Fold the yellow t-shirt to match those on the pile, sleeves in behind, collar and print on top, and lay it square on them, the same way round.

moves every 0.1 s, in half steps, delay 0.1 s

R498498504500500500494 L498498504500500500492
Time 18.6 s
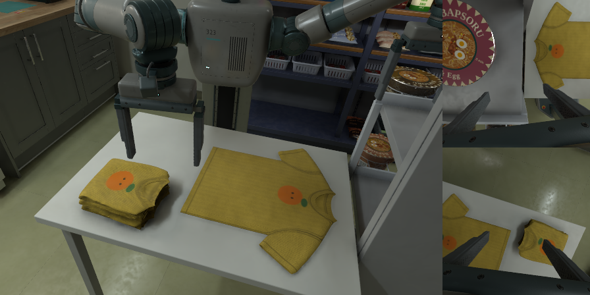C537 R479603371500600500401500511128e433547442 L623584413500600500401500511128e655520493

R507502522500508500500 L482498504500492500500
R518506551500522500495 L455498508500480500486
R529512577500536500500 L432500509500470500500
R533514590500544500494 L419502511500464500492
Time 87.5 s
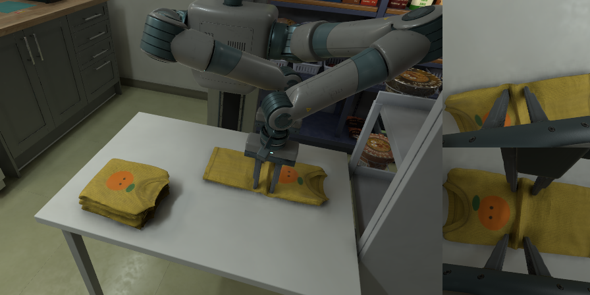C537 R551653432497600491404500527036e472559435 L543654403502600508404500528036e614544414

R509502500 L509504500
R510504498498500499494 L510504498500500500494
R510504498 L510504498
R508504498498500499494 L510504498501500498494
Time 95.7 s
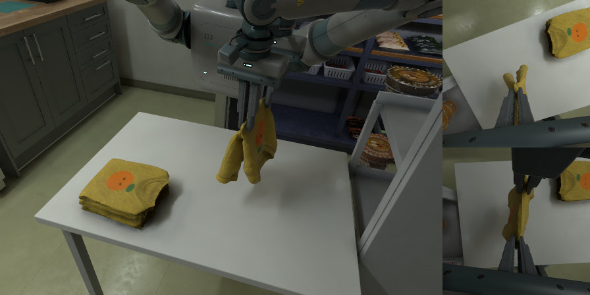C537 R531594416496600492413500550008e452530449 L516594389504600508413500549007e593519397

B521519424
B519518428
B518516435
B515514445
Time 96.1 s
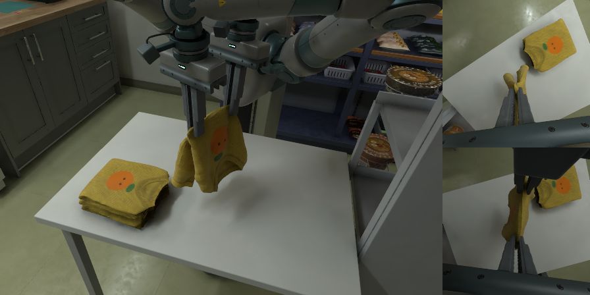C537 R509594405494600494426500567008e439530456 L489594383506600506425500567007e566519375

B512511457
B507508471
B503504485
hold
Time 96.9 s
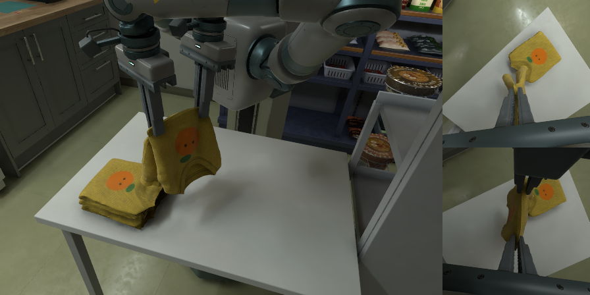C537 R497594403494600494434500575008e434530459 L474594383506600505433500575007e553519367

hold
hold
hold
hold
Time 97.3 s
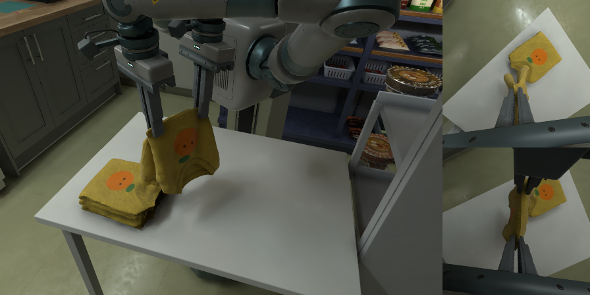C537 R496594402494600494434500575008e434530459 L474594382506600505433500575007e553519367

hold
hold
hold
hold
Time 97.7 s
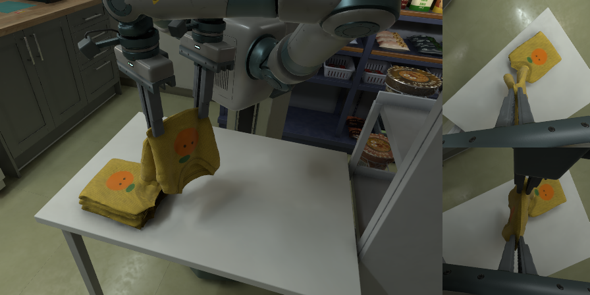C537 R496594402494600494434500575008e434530459 L474594382506600505433500575007e553519367

hold
hold
hold
hold
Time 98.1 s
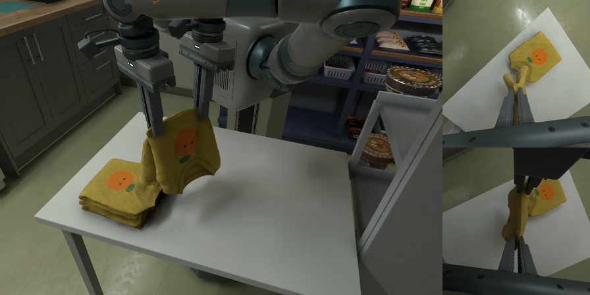C537 R496594402494600494434500575008e434530459 L474594382506600505433500575007e553519367

hold
hold
R498498504498498499500 L499498502498498499500
R496498503499496497500 L500498500499496497500
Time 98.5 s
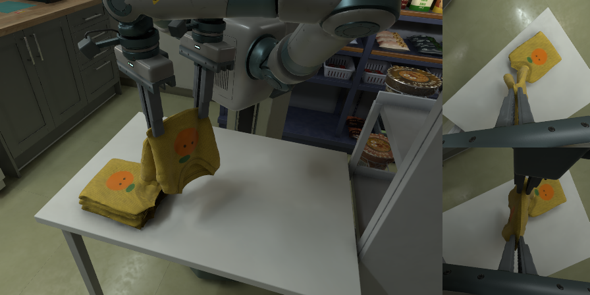C537 R496594402494600494434500575008e434530459 L474594382506600505433500575007e553519367

R495498502496492495500 L500498496496492495500
R490498502495488493500 L499498493495488493500
R486498501494484490500 L499498488494484490500
R483498502492480489500 L499498486492480489500e471504498
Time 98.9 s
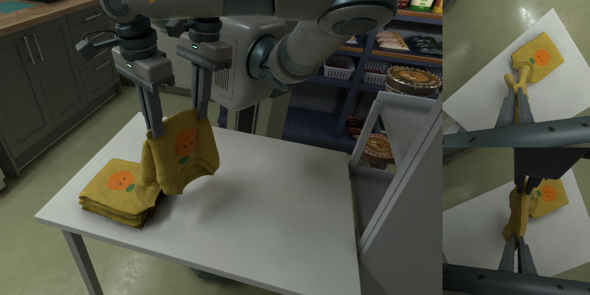C537 R495594402497600492430504571008e430531460 L474594381509600504429504571007e551517368

R481500501491478486500 L498498483491478486500e467512494
R479500498490476485500 L500500479490474485500e464512494
R477500497491472484500 L500500479491472484500
R474498497489470483500 L500500479489470483500
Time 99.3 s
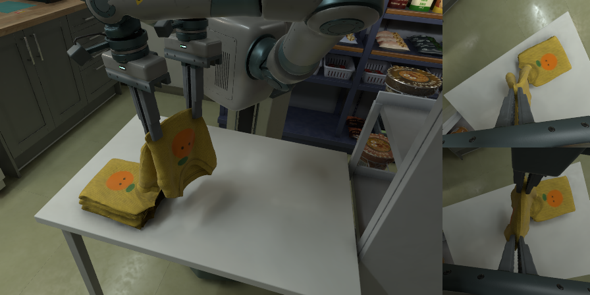C537 R492594401506599487422513561008e421536463 L474594378517599501421513560007e546518367

R473500499489470483500 L501500480489470483500
R473500499489470483500 L501498480487470482500e457500504
R474500497489470483500 L501498480487472482500e458506502
R475500496489472483500 L503500481489472483500e457516495
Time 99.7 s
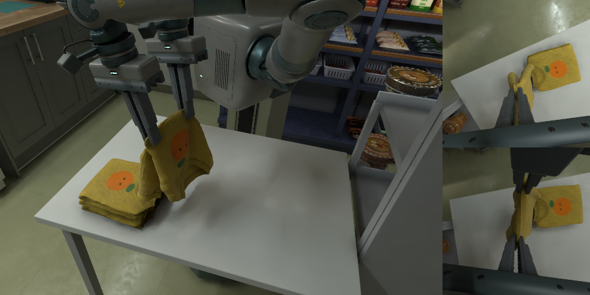C537 R488594401518597483415524546008e411543466 L474594374526597499414524546007e540517369

R478500495490474485500 L502500483491474484500e462524491
R478498495490476485500 L501500485490476485500e466532484
R481498497491478488500 L502498488491478486500e469534481
R483498498492482489500 L503498490492482489500e475532484
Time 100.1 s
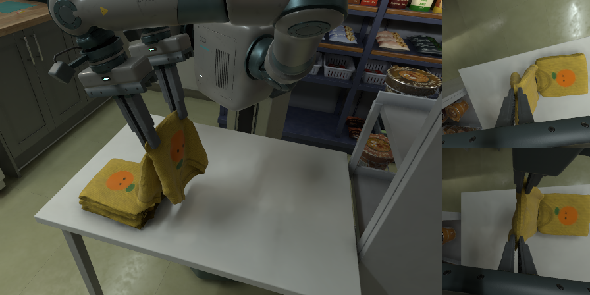C537 R484595400528594481411533532008e405550469 L474595371534594498411533532007e535521367

R489498499495486493500 L503498495495486493500e480526487
R491498500497490494500 L502498496496490495500
L501498498497494496500
hold
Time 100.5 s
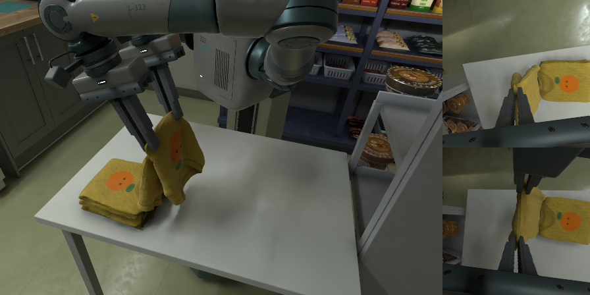C537 R482595399533592481411537526008e402554470 L474595370538593498411537525007e534524365

hold
hold
hold
hold
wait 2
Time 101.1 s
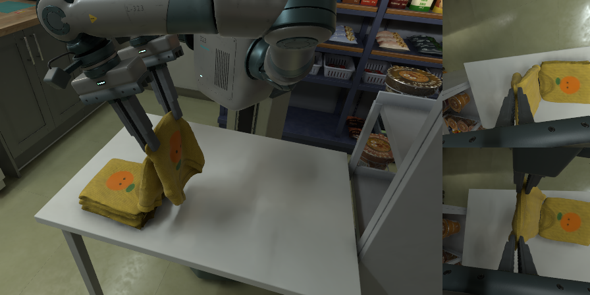C537 R482595399534592481411538526008e402554470 L474595370539592498411538525007e533524365

hold
R503498504
R505498503500498500500 L505498503 B500500498
R508498502 L511498501500498500500 B500500495
R512498499500496500500 L516496500500496500500 B500501493
R516498500498496499500 L522496498 B500501491
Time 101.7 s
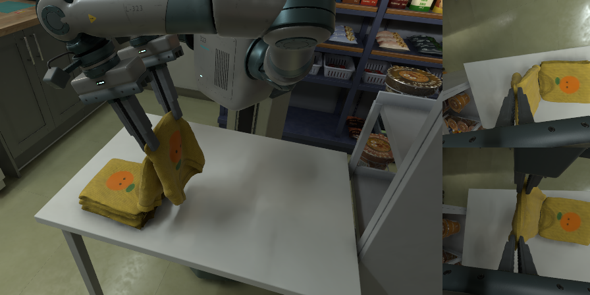C537 R482595399534592481411538526008e402554470 L474595370538592498411538525007e533524365

R522498498498494499500 L527496496500494500500 B501501489
R525498495498494499500 L532498495500492500500 B501501486
R528498495500492500500 L535498494500492500500e533510486 B501502484
R532498495500490500500 L541498490500490500500e538512484 B501502482
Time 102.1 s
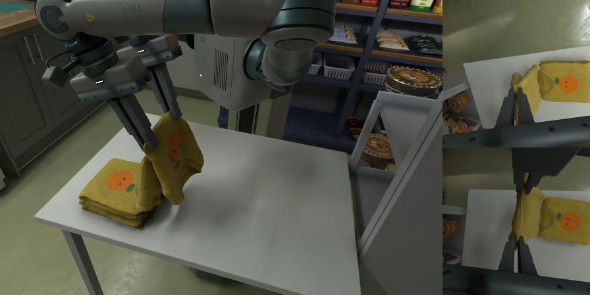C537 R481595399534592481411538526008e403554472 L473595370538592498411537526007e532524363

R538496493500490500500 L549498490500490500500e543512484 B501502481
R540498492500490500500 L551498489500490500500e546510486 B501502480
R542498493500488500500 L553498490498490499500e548510487 B501503479
R544498494500488500500 L556496489498488499500 B501503477
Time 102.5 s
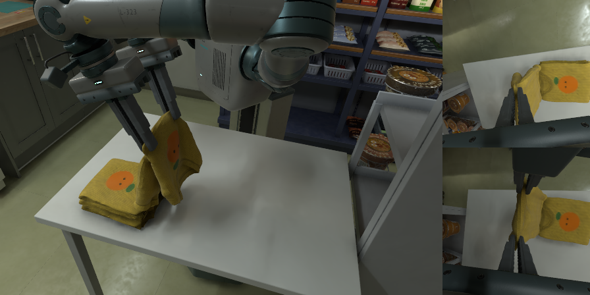C537 R481595399533592481411538526008e405554474 L473595370538592498411537526007e531526359

R546498491498488499500 L559498488498488499500 B501503476
R548498492498488499500 L561498487500486500500 B501502476
R548496492498486499500 L561496487500486500500 B501502475
R549496492500486500500 L563498488501486498500 B501503475
